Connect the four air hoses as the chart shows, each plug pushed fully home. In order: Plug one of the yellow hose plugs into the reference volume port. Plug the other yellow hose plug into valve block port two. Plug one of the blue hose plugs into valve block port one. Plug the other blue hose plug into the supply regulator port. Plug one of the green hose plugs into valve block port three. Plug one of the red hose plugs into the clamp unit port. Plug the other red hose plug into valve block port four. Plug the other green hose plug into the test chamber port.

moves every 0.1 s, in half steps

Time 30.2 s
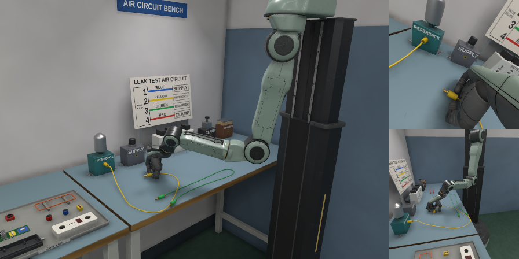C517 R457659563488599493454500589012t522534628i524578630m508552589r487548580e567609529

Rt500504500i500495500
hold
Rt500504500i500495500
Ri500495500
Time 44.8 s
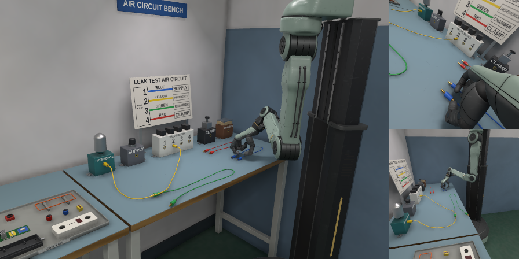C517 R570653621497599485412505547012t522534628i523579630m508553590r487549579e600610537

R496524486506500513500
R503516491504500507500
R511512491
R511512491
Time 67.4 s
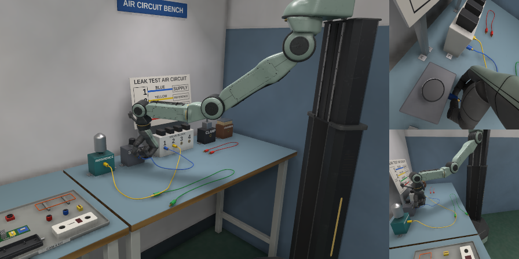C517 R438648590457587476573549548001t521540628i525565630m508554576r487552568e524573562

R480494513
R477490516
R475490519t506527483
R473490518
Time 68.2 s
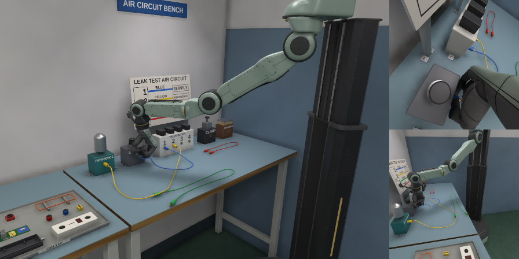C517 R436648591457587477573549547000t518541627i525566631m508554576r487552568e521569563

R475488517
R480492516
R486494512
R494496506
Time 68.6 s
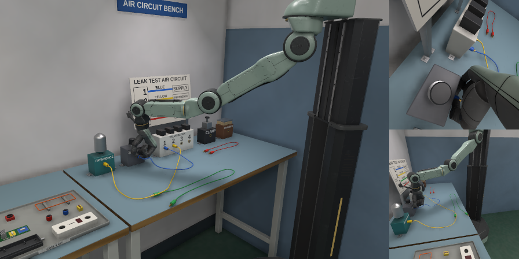C517 R436648592457587477573549548000t517542627i525566631m508554576r487552568e521569563

R501500502
hold
R499500503
hold
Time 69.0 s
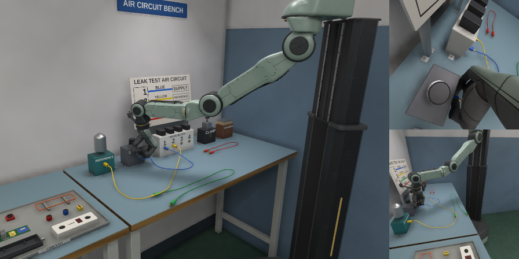C517 R436648591456587477573549548000t518541627i525566631m508554576r487552568e523571563

hold
R499500503t504514493i503484491
R501500502t499500500i500499500
R503500501t500499500i501500500
R503500498i501500499
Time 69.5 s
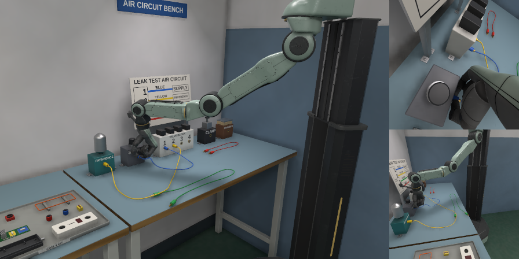C517 R436647592456587477573549548002t517539628i525567632m508554576r487552568e523571563

Rt501500499i500500499
R505500497t501499499i500500499
R509492499t500496499i499504499m500500501r500500501
R515484497t502492501i498511499m500499506r500498505
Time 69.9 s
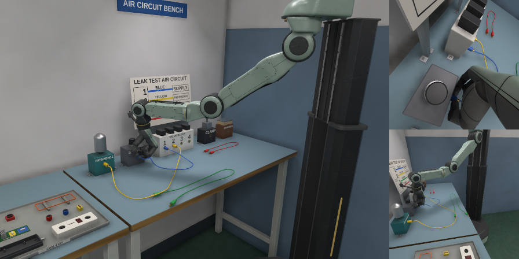C517 R437647591457587477573549548005t519537627i525569631m508554576r487552568e524573562

R528478491t503493501i498511500m500498509r500497508
R538478482t503498501i499506500m500498509r500497508
R547480469502490499500t502502500m499500507r500499506
R554482454503478498500t501503500
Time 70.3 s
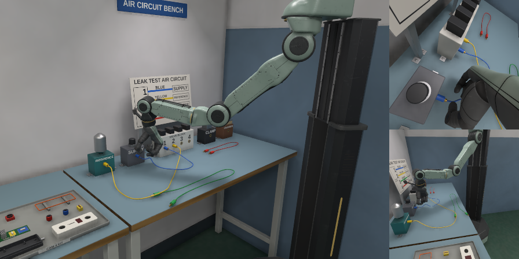C517 R445642587457587476571549550014t522532628i523579630m508552587r487548577e533583559

R557486445506468498500m500501503r500500502
R557490431508454497500
R557494416509440496500
R556496407512432497500
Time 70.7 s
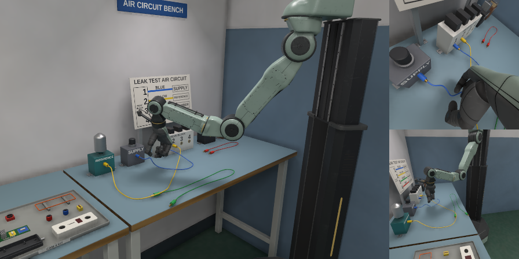C517 R458640572468589469551544574013t522534628i523579630m508553589r487548579e547595550

R551500403512430497500
R547502401511430498500
R543504399512430499500
R540506398513430501500
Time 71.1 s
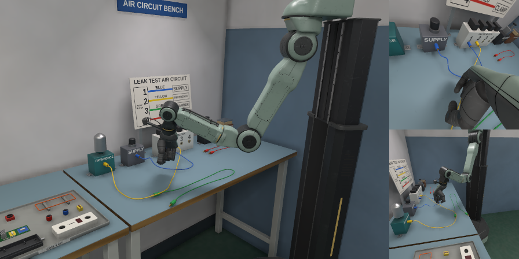C517 R470640550487593466505535594013t522534628i523579630m508553589r487548579e561603540

R540508398512428504500
R540508398511428505500
R539510397509428506500
R539512399508426509500
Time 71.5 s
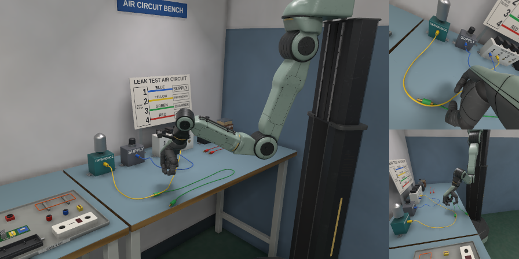C517 R479642528502596473453525585013t522534628i523579630m508553589r487548579e576607535

R539514404508424512500
R535518416505428511500
R529520432502438511500
R520522455500458507500
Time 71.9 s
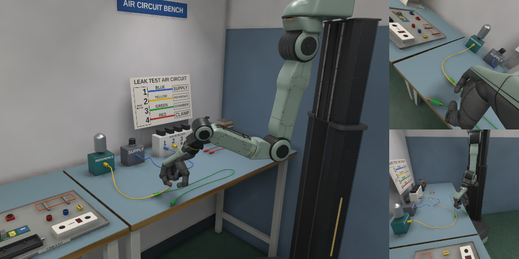C517 R487646510507598481414515549013t522534628i523579630m508553589r487548579e589610536

R510520476499480503500
R503512491498494501500
hold
hold
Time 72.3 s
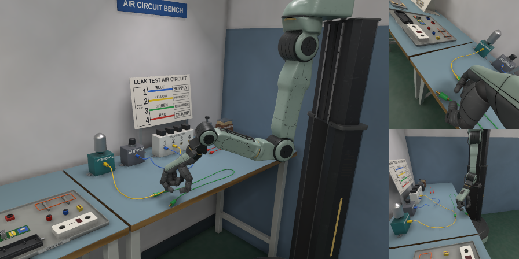C517 R489648506507598482410514541013t522534628i523579630m508553589r487548579e592610537

R500500500
hold
hold
R489518491504502509500
R482536481508502519500
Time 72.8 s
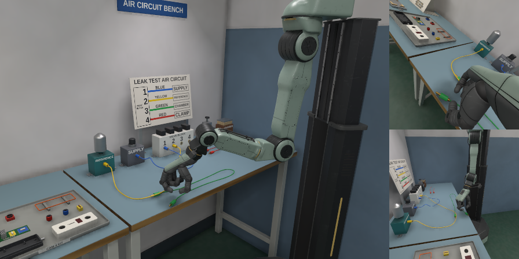C517 R488650506504598483410511542013t522534628i523579630m508553589r487548579e593610537

R488536482509500518500
R495526489506500513500
R498516494
R501510497499500503500
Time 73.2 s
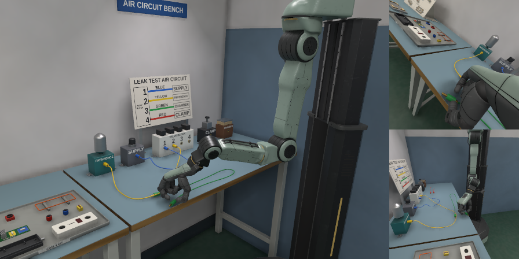C517 R485656503495599488409500542013t522534628i523579630m508553589r487548579e595610538

R498512501
R495514503
R495510503
R498506501
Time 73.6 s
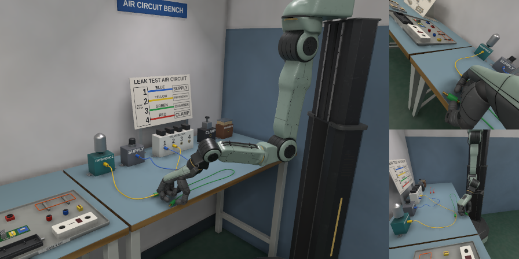C517 R485658503494599487409500542013t522534628i523579630m508553589r487548579e595610538

hold
hold
Rt500503500i500497500
Rt500504500i500496500
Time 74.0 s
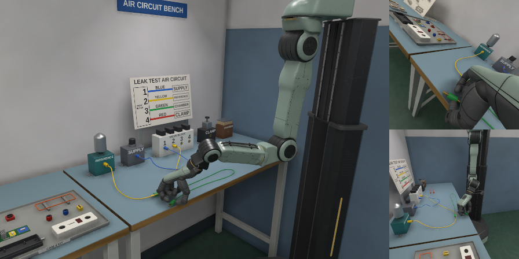C517 R485659503494599487409500543012t522534628i523578630m508553589r487548579e595610538

Ri500496500
Rt500503500i501496500
Ri501496500
Ri500496500
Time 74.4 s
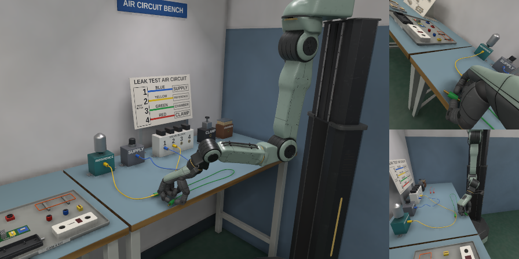C517 R485659503494599487409500543005t522538628i524573630m508553589r487548579e595610538

Rt500502501i500496501
Rt500502501i500496501
Rt500503500i500498500
Rt501510495i502490494m500500498r500500499
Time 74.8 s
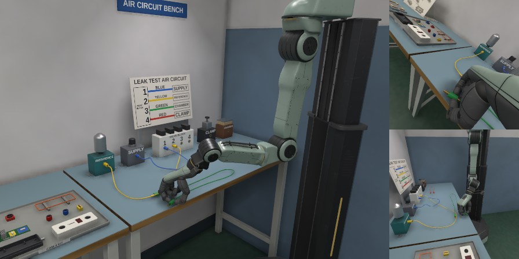C517 R485658503494599487409500542003t522539629i524570631m508553589r487548579e595610538

Rt503521488i505480487m500499496r500500496
Rt504529481i506474480
Rt504527483i506475482m500500496r500500496
Rt505528483i506474482m500500496r500500497
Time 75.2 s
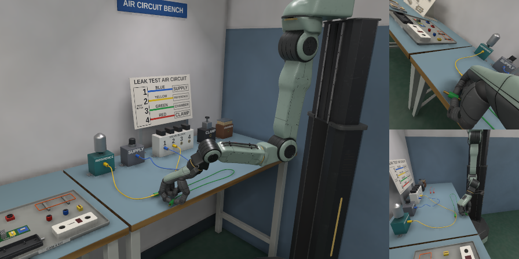C517 R485659503494599487409500542000t522542627i525568629m508552585r487549575e595610538

Rm500500496r500500497
Rm500500496r500501497
hold
R500496500m500500496r500501497
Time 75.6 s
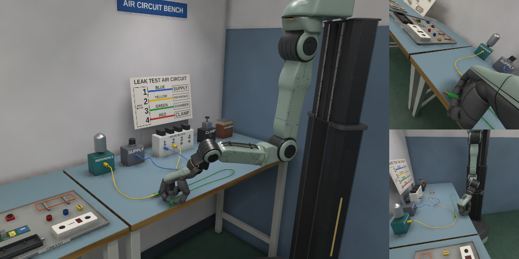C517 R485659503494599487409500542000t522543627i525568629m508552580r487549571e595610538

R500486500
R501470509500504500500m500501497r500501497
R505450528499510498500
R511444560497524495500
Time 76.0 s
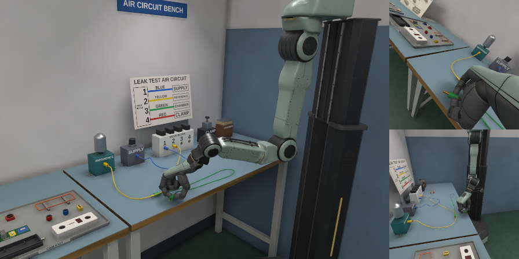C517 R485652506494599487411500546000t522543627i525568630m508553576r487550568e595610538

R517450594494542494500m500501499r500501499
R522462615491552494500
R524472626491554494500
R524480629493554493500
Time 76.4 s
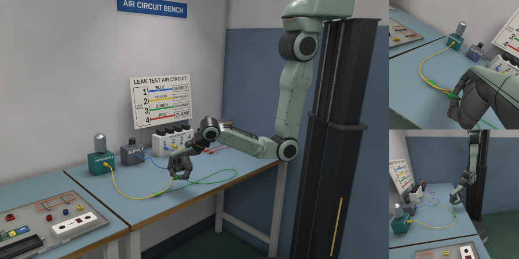C517 R490643530493598483433508573000t522543627i525568630m508554575r487551567e598610539

R525486628491552494500
R525490628492552496500
R524494629493552497500
R524496629492552498500
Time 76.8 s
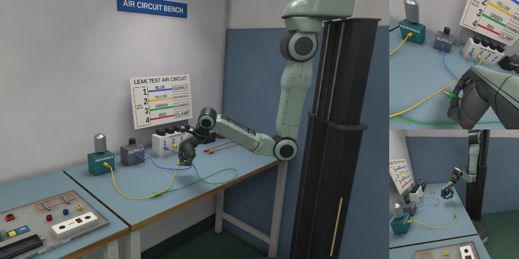C517 R495640557488597479466516593000t522543627i525568630m508554575r487551567e597610540

R524498629492552498500
R524500629493550500500
R522502630493550500500
R522502630494552502500
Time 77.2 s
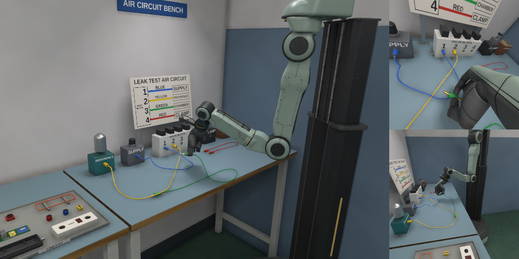C517 R500640585479595477502524597000t522543627i525568630m508554575r487551567e591610543

R521504628492554503500
R518508628493554504500
R515512627493554504500
R510514619494554506500
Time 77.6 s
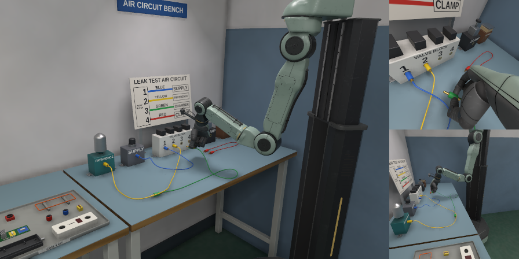C517 R503642613467592481539532586000t522543627i525568630m508554575r487551567e582608552

R504518606496550505500
R497518582498536504500
R491516552501518502500
R491512526
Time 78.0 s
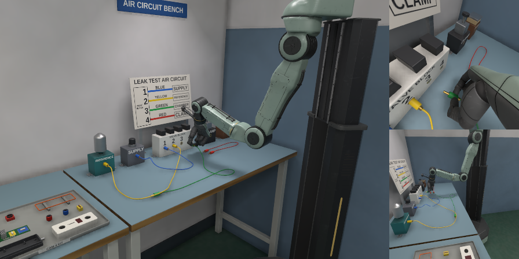C517 R503645632460591488559536572000t522543627i525568630m508554575r487551567e575605561

hold
hold
hold
hold
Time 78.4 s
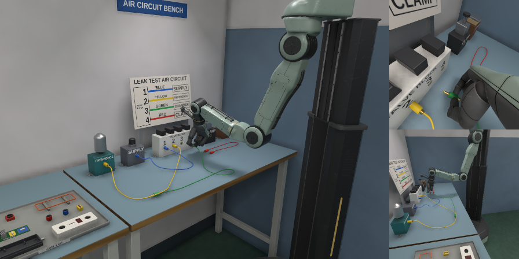C517 R502646633460591489559535572000t522543627i525568630m508554575r487551567e575605561

hold
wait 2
R487504509495510496500
R473506518491518489500
R468508521489520488500
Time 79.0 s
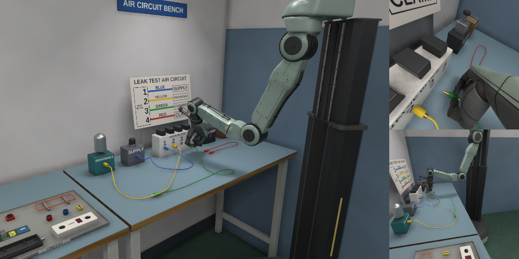C517 R500647635463592488566535567000t522543627i525568630m508554575r487551567e569602565

R470508520492520488500
R478502517494512492500
R486498514
R491498511
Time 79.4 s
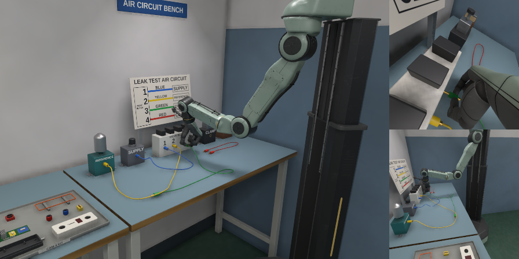C517 R495648639467594487574534559000t522543627i525568630m508554575r487551567e560597572

R492498510t506528483
R491500508
R491500508
hold
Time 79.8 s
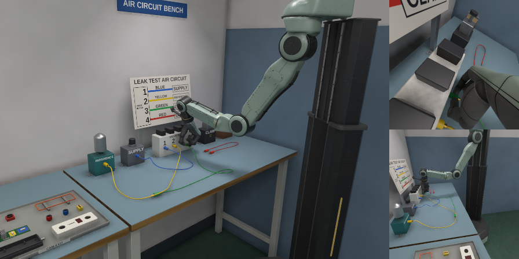C517 R493648640467594487574534559000t521543627i525568630m508554575r487551567e559595573

hold
hold
R490498507
R485498510
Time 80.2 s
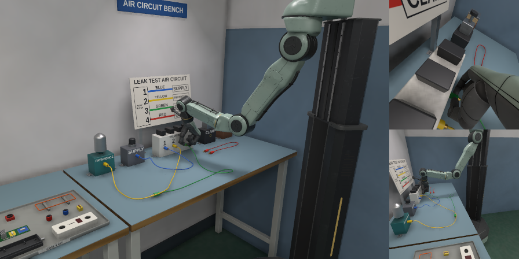C517 R493648641467594487574534559000t521543627i525568630m508554575r487551567e558595574

R482496512
R479494512
R476492514501500502500
R472492516
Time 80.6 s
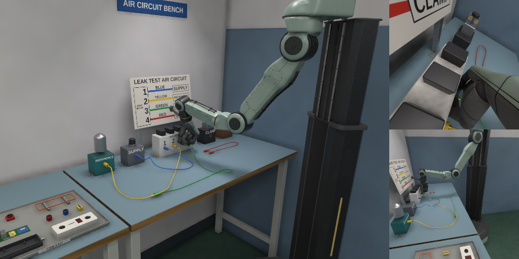C517 R491648642467594487574534558000t521544627i524569630m508554575r487551567e556593575

hold
Rt507527482
hold
hold
R476492511
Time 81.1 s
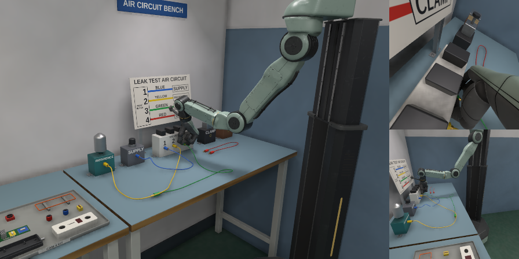C517 R490648643467594488574534557000t519544627i524569630m508554575r487551567e555593576

R474492515
R478494514
R485496510
R493500504
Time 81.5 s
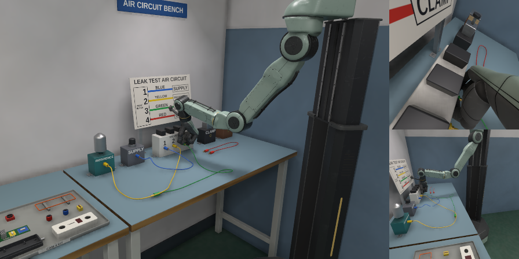C517 R490648643467593488574534558000t518544627i524569630m508554575r487551567e555593576

R501502502
R500502500
hold
hold
R500502500t503514492i503484491
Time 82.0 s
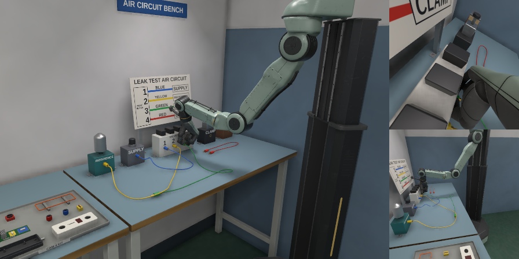C517 R490648643466593488574534558000t519544627i525569630m508554575r487551567e556593575

Rt499500500i500499500
R502502499t500499500i499500500
R501502497i499501500
R502502496
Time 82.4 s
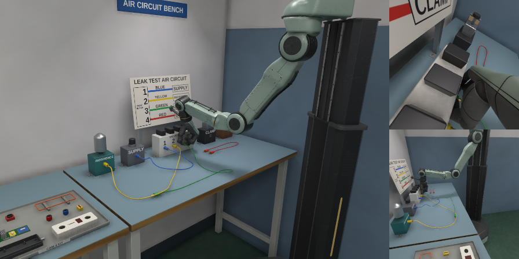C517 R491648643467593488574534558002t519541628i524570631m508554575r487551567e557594575

R504500495t500500499i500501499
R507492496t500496499i499505499m500500501r500500501
R514482496t501492501i498509499m500499506r500498506
R534470494500498500500t502493501m500499507r500497508
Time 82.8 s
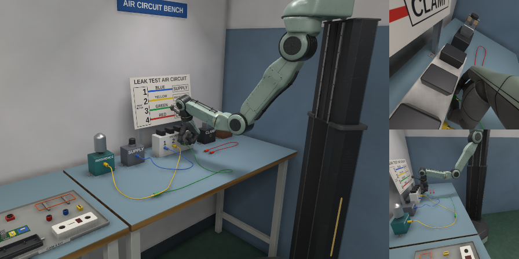C517 R492646642467593488574534559008t520537627i524576630m508554577r487551569e558595574

R551466490500492500500t502497501i499503500m500500507r500497508
R560472493503470498500m500500507r500499506
R563482501507448496500t501501501i500499501m500500506r500500504
R561490505507436496500m500499505
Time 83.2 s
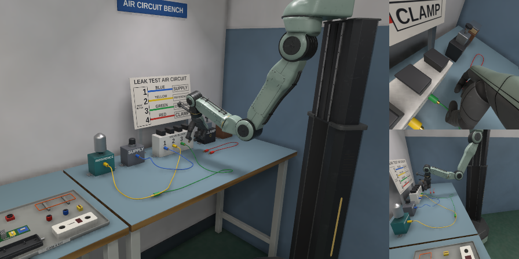C517 R505640641471594483559531574013t522534628i523579630m508553587r487548578e568601569

R556494508507432496500
R553500508508432497500r500500501
R549504508509434499500
R547504509507436500500
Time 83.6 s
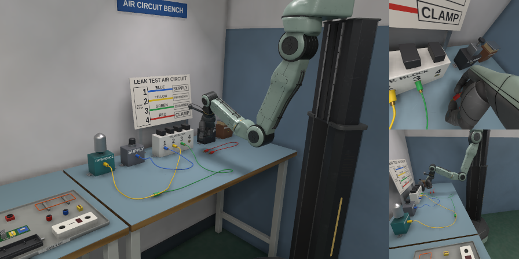C517 R517640642484596477515526596011t522535629i523579631m508552590r487548579e580605564

R544506509507436500500
R543510507508436502500
R541512507507438503500
R539512508508438504500
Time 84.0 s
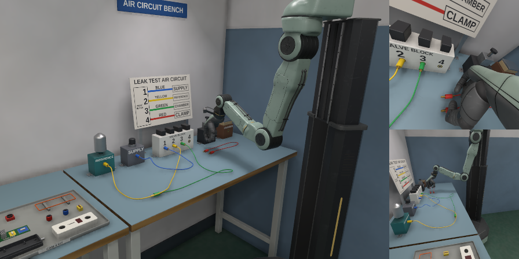C517 R527641644494597477468520592011t522535629i523579631m508552590r487548580e587607561

R536516507506438506500
R531520506505442504500
R526522507505450504500
R517522503502468503500
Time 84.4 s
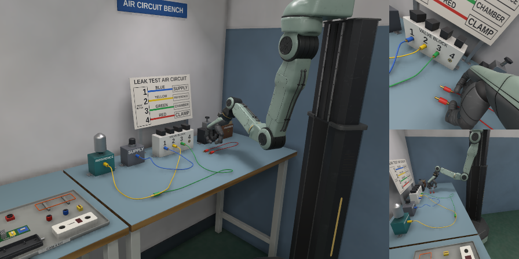C517 R534646645501598480430515570011t522535629i523579631m508552590r487548580e591608562

R510518501501486502500
R504510499
R502504499500498500500
hold
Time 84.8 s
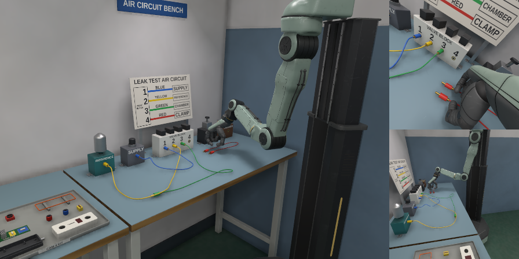C517 R536648645501598481426514565011t522535629i523579631m508552590r487548580e592608562

hold
hold
R494518487507500507500
R491534475513500515500
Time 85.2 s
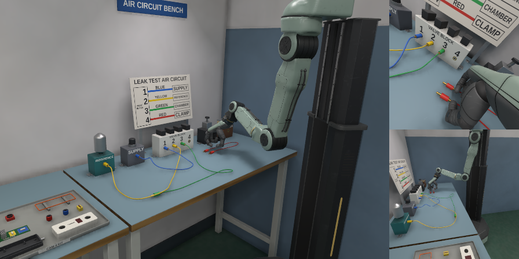C517 R535651644498599484425509565011t522535629i523579631m508552590r487548580e592608560

R492536477513502515500
R496526486509502511500
R504516488
R511510491
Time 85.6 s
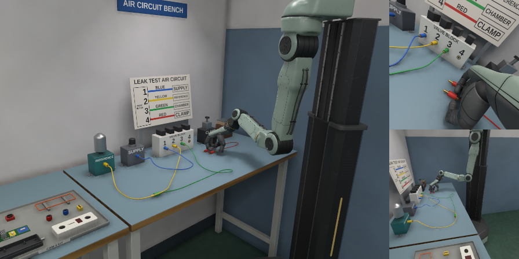C517 R534656641491599489425500566011t522535629i523579631m508552590r487548580e596610551

R511512491
R509514492
R504512495
hold
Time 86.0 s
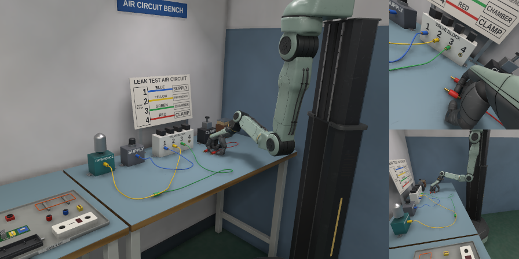C517 R536658640491599489425500566011t522535629i523579631m508552590r487548580e597610549

R500502500
R500502500
Rt500499500
hold
Rt500501500i500498500
Rt500504500i501495500
hold
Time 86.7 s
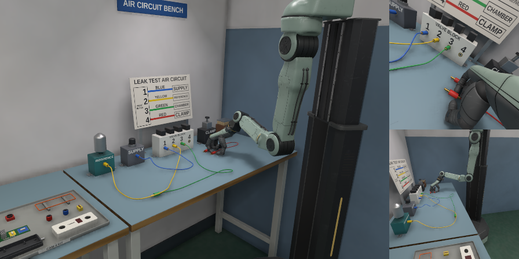C517 R536658640491599489425500566010t522536629i523577631m508552590r487548580e597610549

Rt500504500i501495500
Ri500495500
Ri500495500
Rt500502500i500495500
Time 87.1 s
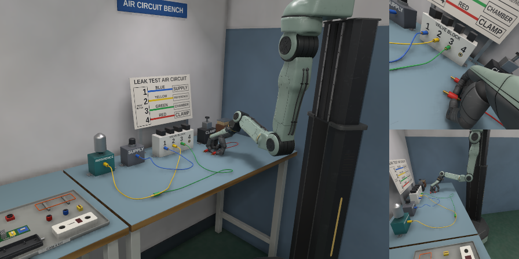C517 R536658640491599489425500566003t522539629i524571631m508552590r487548580e597610549

Rt500498500i500499500
Rt501510495i502489494m500500498r500500498
Rt503521488i505480487m500500496r500500496
Rt504529482i506474481
